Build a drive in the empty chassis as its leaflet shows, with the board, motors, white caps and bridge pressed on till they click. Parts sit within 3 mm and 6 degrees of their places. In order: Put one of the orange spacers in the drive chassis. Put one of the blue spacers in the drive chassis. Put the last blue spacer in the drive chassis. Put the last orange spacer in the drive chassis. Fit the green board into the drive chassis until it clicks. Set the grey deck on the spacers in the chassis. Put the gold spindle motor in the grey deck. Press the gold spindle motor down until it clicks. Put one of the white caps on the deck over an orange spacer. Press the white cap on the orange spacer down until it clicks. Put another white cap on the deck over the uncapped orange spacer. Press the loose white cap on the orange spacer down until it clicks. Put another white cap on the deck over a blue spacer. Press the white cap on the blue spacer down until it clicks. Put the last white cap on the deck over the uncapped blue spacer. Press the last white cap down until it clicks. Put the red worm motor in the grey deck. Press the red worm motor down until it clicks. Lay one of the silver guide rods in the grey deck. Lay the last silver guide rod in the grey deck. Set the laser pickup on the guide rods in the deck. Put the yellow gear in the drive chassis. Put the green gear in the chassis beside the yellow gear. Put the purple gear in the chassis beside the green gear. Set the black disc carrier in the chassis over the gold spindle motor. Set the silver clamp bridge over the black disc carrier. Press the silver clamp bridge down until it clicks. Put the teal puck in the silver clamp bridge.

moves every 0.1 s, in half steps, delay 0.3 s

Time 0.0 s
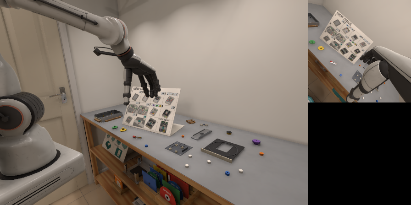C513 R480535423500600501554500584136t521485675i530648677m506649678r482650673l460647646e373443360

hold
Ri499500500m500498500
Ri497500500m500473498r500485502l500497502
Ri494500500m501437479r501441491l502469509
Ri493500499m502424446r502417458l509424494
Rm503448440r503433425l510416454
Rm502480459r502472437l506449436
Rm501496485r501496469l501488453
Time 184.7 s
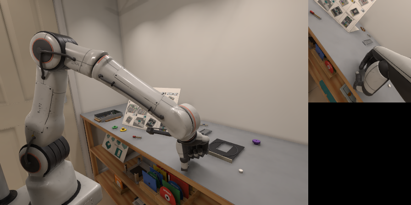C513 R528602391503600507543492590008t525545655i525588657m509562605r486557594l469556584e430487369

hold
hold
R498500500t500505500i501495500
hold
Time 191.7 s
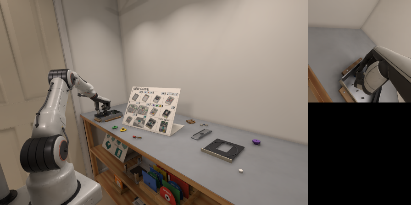C513 R383598574503600505544494589000t524551655i526579657m509563594r486560584l469557576e388511439

hold
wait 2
R499498498502500500500
R499500498
R499504496502500499500
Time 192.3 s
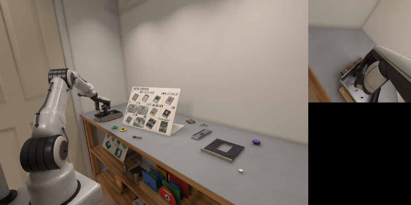C513 R384598573503600505545494589000t524551655i526579657m509563594r486560584l469557576e389511439

R501506496
R500506498
R500506498
hold
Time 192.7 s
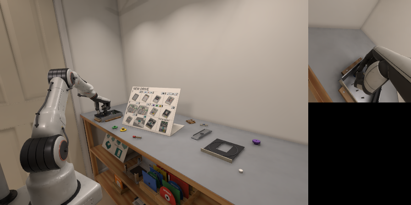C513 R384598573503600507545493589000t524551655i526579657m509563594r486560584l469557576e388510438

hold
hold
Rt500502499i500499499
Rt501500500i500499500
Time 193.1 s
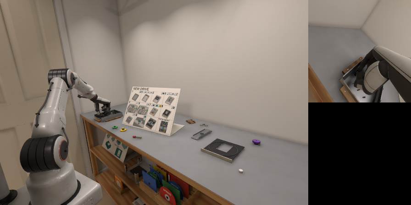C513 R384600573503600507545493589000t524551655i526579657m509563594r486560584l469557576e388511439

Rt500499500i500501500
Rt500498500i500502500
Rt500497500i500503500
Ri499505500m500499504r500498504l500499502
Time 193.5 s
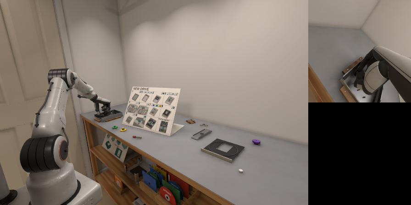C513 R384600573503600507545493589000t525551655i526579657m509563594r486560584l469557576e388511439

Rt500499500m500498506r500497505
Rm500498506r500497505l500499502
Rm500499505r500499504l500500502
Rr500500503l501500502
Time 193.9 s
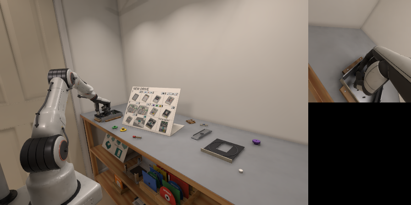C513 R384600573503600507545493589003t525548655i525584657m509562597r486558586l469556577e388511439

Rm500501503r500500503l501500502
Rr500500502l501500502
Rm499501502r500501502l500500502
R500494498m499501502l500500503
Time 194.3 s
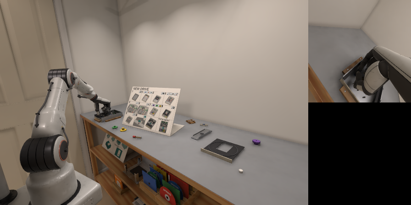C513 R384600573503600507545493589003t525548655i525585657m509560603r486556592l470556580e388511439

R500492498
R500490498t500505500i501494500l501500502
R501492496498500501500
R501496496495500503500t500504500i501494499
R501498496495500503500t500503500i501494499
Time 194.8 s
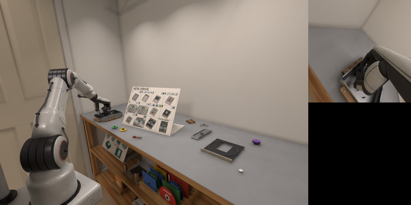C513 R384599573503600507544493589004t525548655i525585657m509561605r486557594l470556583e388511439

R500498498495500503500t500503500i501494500
R500496498495500503500t500504500i500495500
R503500497496500501500t500504500
R501504496t500500499i500499499
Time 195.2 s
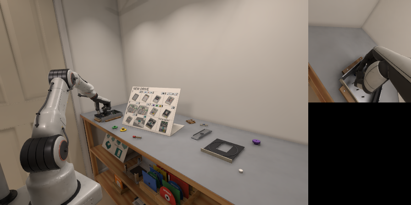C513 R383599573501600504544496590000t525554655i527577657m509561605r486557594l470556584e389511439

R500506498t500502498i500496498m500500498r500500498l500500499
R500508498m500500496r500500496l500500497
R501508496t500502499m500500495r500500496l500500496
R501510494t500503499m500500496r500500496l500501497
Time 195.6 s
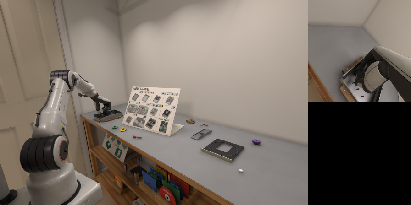C513 R383600573501600501545499590000t524556655i527575657m509562605r486557594l470556584e389512440

R501514496t501506498i501495498m500500496r500500496l500501497
R501518496t501508497i501493497m500500496r500500496l501501497
R499520494t501507497m500500496r500501496l501501497
R499524494m500500496r499501496l500501497
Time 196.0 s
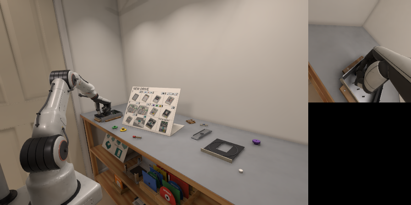C513 R384600573501600502545498590000t524556654i527573656m509562600r486557589l470557580e389512440

R499526494m500500496r499501496l500501497
Rm500500496r499501496l500501497
Rm500501496l500501497
Rr500502498
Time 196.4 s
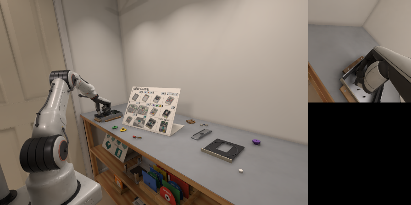C513 R383601573501600502544498590000t524557653i527572655m509562594r486558584l469558576e389513441

Rm500502498
R502518492r500502499
R501512494
R501502494
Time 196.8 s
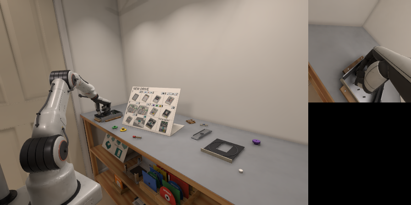C513 R383601573500600502544498590000t524557653i527572655m509563590r486559580l469559572e389513441

R501494496
R501488496t501505498i501496498m500499501r500500501l500500501
R501482496t501499499i500504499m500501505r500499502l500500504
R507472487t500492500i498512500m500496510r500497509l501497509
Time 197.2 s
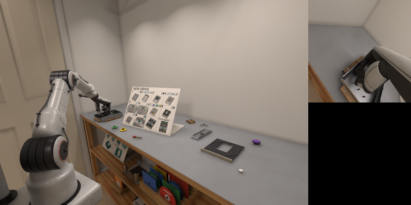C513 R383601573500600501545499590000t524557654i527572655m509564589r486561580l469559572e389513441

R521466470t500489501i498513501m500498513r500497512l501497509
R543464447500502500500l501498506
R562468422500504500500t500496501m499502505r500500505l501499504
R572474406500504500500i500501500m499501503
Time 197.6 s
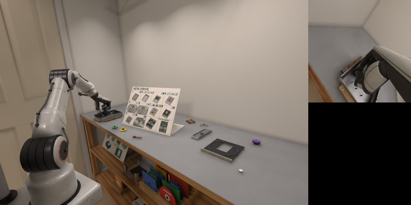C513 R385597571501600501545499590000t525552654i526581655m509561597r486558586l469557579e389511439

R574480403500504500500m500500502
R576484405498506500500
R576486405498506500500
R576488405498504500500
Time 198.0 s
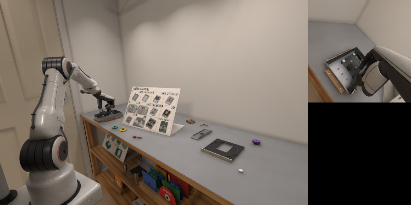C513 R398591555501600502547498588008t524546655i525588657m509562605r486557594l470555584e394498425

R578490403498504500500
R580492404498506500500
R580492404498506500500
R580492404499504498500
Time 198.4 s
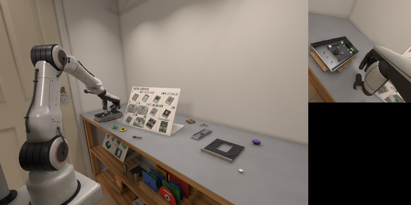C513 R415588535501600503550497587008t524546655i525588657m509562605r486557594l470555584e399488407

R580494406499504498500
R579496408498506500500
R584496407498506500500
R581494408499504498500
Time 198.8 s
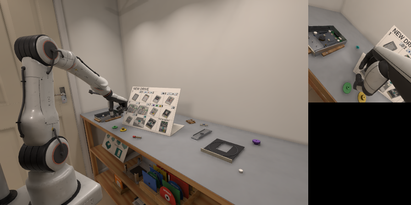C513 R430587517501600504552496585008t524546655i525588657m509562605r486557594l470555584e402483390

R581496408499504498500
R583496409498506500500
R582498413498506500500
R582498415499506498500
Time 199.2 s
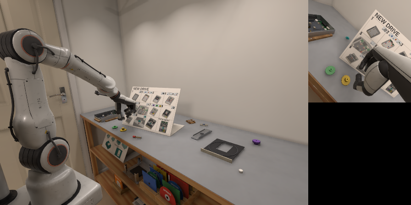C513 R449586495501600504556496583008t524546655i525588657m509562605r486557594l470555584e400482376

R579498418
R577500418496504499500
R577500419498504500500
R579500420499506498500
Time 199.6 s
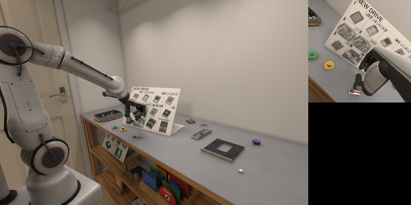C513 R467586477502600505559495581008t524546655i525588657m509562605r486557594l470555584e395482368

R583500417
R586502415498504500500
R588504414498506500500
R586504414499506498500
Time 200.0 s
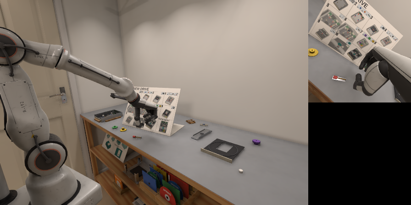C513 R483586460502600505561495579008t524546655i525588657m509562605r486557594l470555584e392482368

R586504414499506498500
R588504416
R590506416498504500500
R590508414499506498500
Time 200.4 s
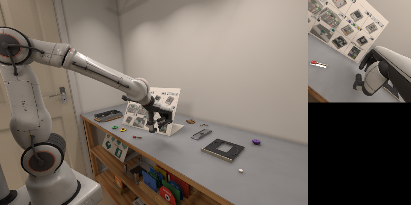C513 R500587444502600506563494577008t524546655i525588657m509562605r486557594l470555584e396482372

R587508418499506498500
R587508418499506498500
R589508418499506498500
R589508418499506498500
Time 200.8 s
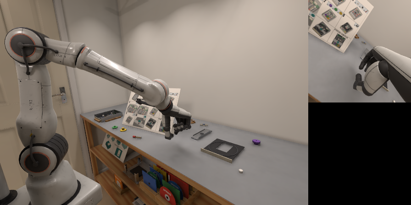C513 R521588424503600506566493575008t524546655i525588657m509562605r486557594l470555584e408482375

R591510419
R589512418499504498500
R589514418499506498500
R588516422500506498500
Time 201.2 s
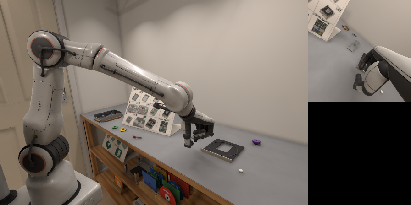C513 R541590406504600506569493572008t524546655i525588657m509562605r486557594l470555584e424485374

R588522424500506498500
R580526431499506498500
R565526443
R546526462499504496500
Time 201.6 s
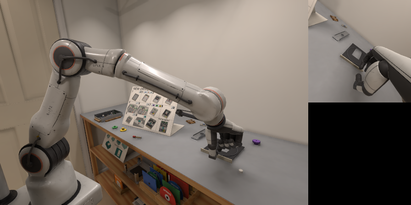C513 R559593391504600506571493570008t524546655i525588657m509562605r486557594l470555584e441492369

R526524477
R510516492
R502506500
R500500502
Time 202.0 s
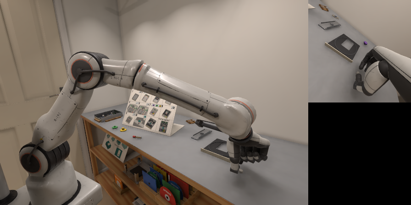C513 R574600377504600506573493568008t524546655i525588657m509562605r486557594l470555584e455502364

hold
hold
hold
hold
R495498505
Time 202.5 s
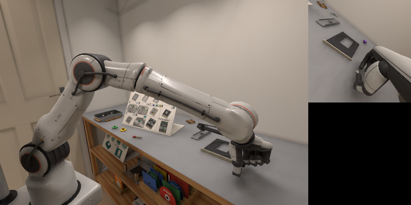C513 R575601377505600506573492568008t524546655i525588657m509562605r486557594l470555584e456503364

hold
hold
hold
R505500503
R509502506
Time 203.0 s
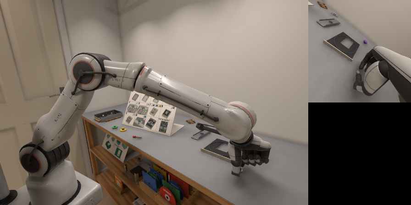C513 R575601377506600505573492568008t524546655i525588657m509562605r486557594l470555584e456503364

R505506505
R500510502
R498512501
R498508501
R498502500
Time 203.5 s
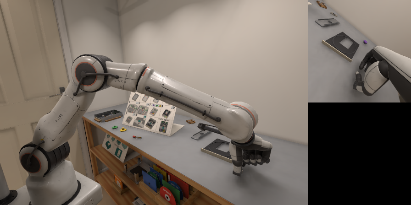C513 R576602378505600505573492568008t524546655i525588657m509562605r486557594l470555584e457504364

hold
Rt500503500i500497500
Rt500505500i500495500
Rt500505500
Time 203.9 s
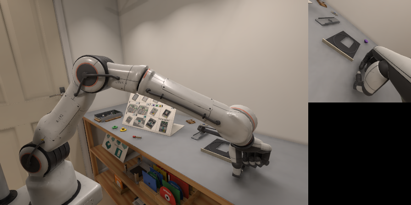C513 R576604378505600506573492568008t524546655i525588657m509562605r486557594l470555584e458504364

Ri501495500
Rt500503500i501495500
Rt500503500i501495500
Rt500504500i500495500
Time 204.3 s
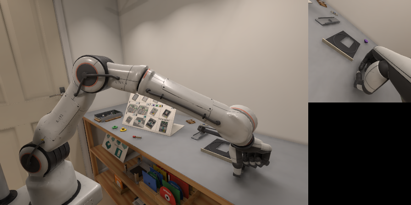C513 R576604378505600506573492568001t525551655i525583657m509562605r486557594l470555584e458504364

Rt500500499i500498499m500500499
Rt500502497i500497497m500500496r500500496l500501497
Rm500499495l501500496
Rt501505498i501496498m500500495r500500496l501501496
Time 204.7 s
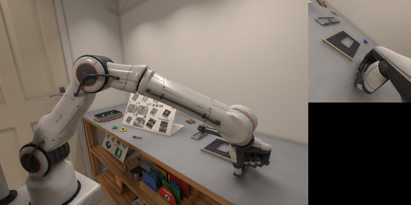C513 R576604378506600506573492568000t524552656i526580658m509562605r486557594l470555584e458504364

Rm500500495r500500496l501501496
hold
R498496500t500504499m500500496r500501496l500501497
R498484501
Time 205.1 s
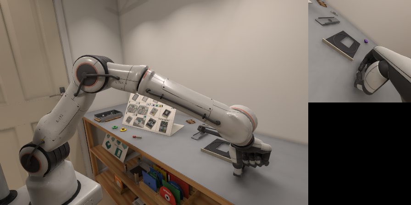C513 R576604378505600505573492568000t524551654i526579657m509561600r486557590l470556581e458504364

R495466503
R484448515m500501499r499501499l500500499
R470438530
R449436552
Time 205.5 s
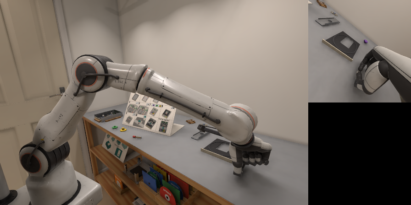C513 R576602378506600506573492568000t524551655i526579657m509562595r486558585l470558577e457504364

R432440568
R421448580500502502500
R419456584
R416466585
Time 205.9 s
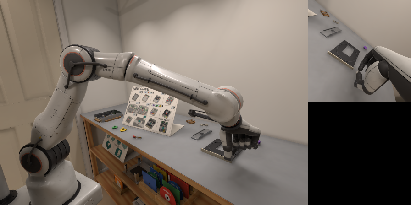C513 R568590387506600506573492568000t524551655i526579657m509563594r486559584l469558576e449497367

R416470585
R414474586501502502500
R414476586
R413478588
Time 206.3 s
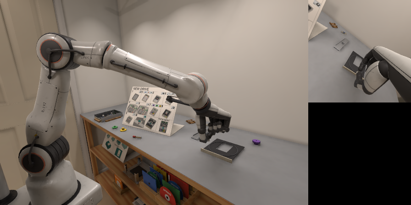C513 R550581404506600505574492567000t524551655i526579657m509563594r486559584l469558576e430487373

R414482586500500500500
R413484588
R414486586501502502500
R413488588
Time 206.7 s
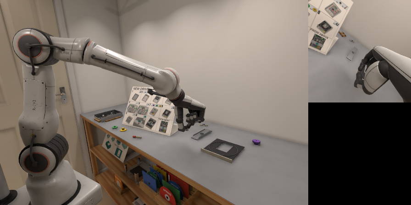C513 R532577423506600505575492566000t524551655i526579657m509563594r486559584l469558576e413483376

R414490586
R419492584
R423492581502502500500
R424494577
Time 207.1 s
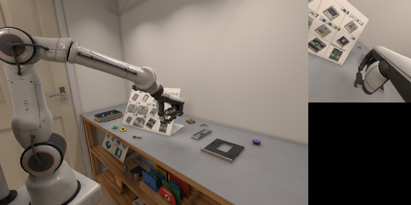C513 R513574441506600505576493565000t524551655i526579657m509563594r486559584l469558576e399482374

R425496575
R427496575501500502500
R424498579501502502500
R421498582501502502500
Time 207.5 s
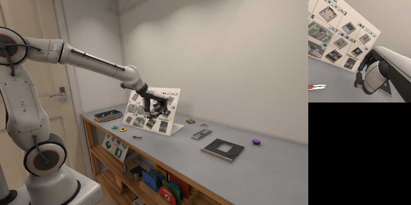C513 R496573458506600504577493564000t524551655i526579657m509563594r486559584l469558576e393482369

R419500584
R416500585
R414502586501502502500
R416504587
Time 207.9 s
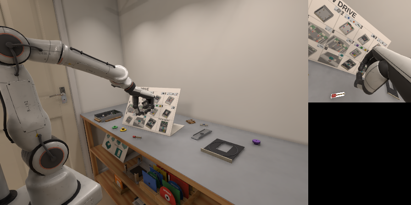C513 R479573475506600504578493563000t524551655i526579657m509563594r486559584l469558576e394482368

R416506585
R416508585501500502500
R416508585501502502500
R414510586
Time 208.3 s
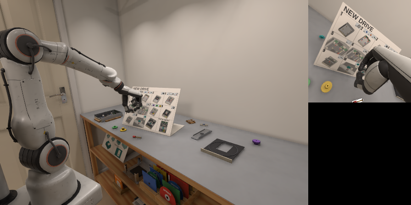C513 R461573494506600503579493562000t524551655i526579657m509563594r486559584l469558576e399482373

R414510586
R416512585502500500500t501505498i500496499
R416514585
R419518584501502502500
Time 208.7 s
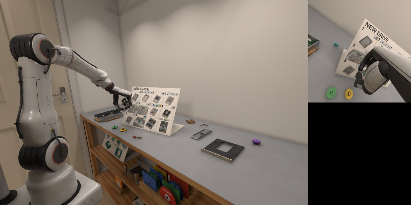C513 R442576512506600503579494560000t524551655i526579657m509563594r486559584l469558576e401483387

R419520584
R419524582
R419528582502500500500
R421536580
